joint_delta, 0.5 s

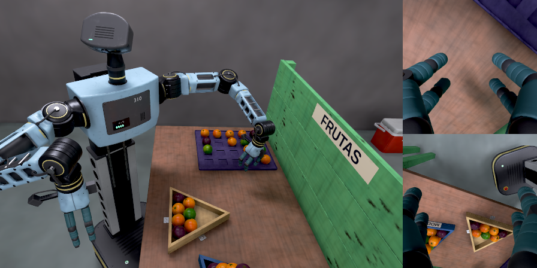R joints 66 70 -43 116 93 -115 -119, 402 -316 324, 0 0 -100, -96 29 0, 112, tips 19 -66 131, 19 66 131, -19 66 131, -19 -66 131. L joints 98 71 -117 88 -82 78 101, 441 426 129, -13 -4 -99, 5 100 -5, 53, tips 19 34 131, 19 -34 131, -19 -35 131, -19 35 131. Torso joints 754. Base. Camera 891 -398 928, -56 59 -58, 68 73 8

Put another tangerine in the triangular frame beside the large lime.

R500499499500499500500500 L499576495385418455544501t500500500i500500500m500500500r500499500 B500500500
